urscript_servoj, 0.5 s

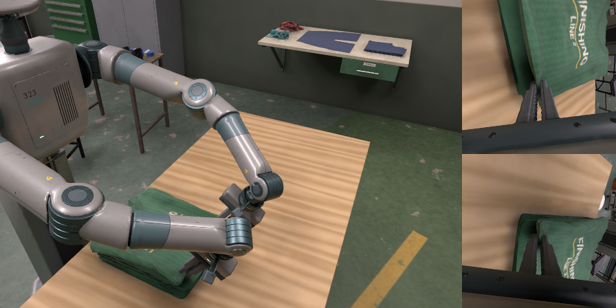R joints 78 8 -96 42 -72 104 -55, 633 -106 79, -57 0 -82, -82 0 57, 8. L joints 86 2 -126 40 -45 95 119, 631 83 79, -57 0 -82, -82 0 57, 8. Torso joints 759. Base. Camera 990 -577 872, -36 74 -57, 90 44 1
servoj([1.3582, 0.1370, -1.6841, 0.7276, -1.2642, 1.8196, -0.9634]) # right
rq_move(240) # right
servoj([1.5031, 0.0349, -2.1991, 0.6938, -0.7828, 1.6505, 2.0840]) # left
rq_move(240) # left
set_torso([0.759])
set_base([0.000, 0.000, 0.0000])

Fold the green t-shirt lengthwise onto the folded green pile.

servoj([1.3603, 0.1285, -1.6854, 0.7051, -1.2701, 1.8183, -0.9791]) # right
rq_move(245) # right
servoj([1.4996, 0.0267, -2.2004, 0.6714, -0.7875, 1.6531, 2.0737]) # left
rq_move(246) # left
set_base([0.000, 0.000, -0.0002])
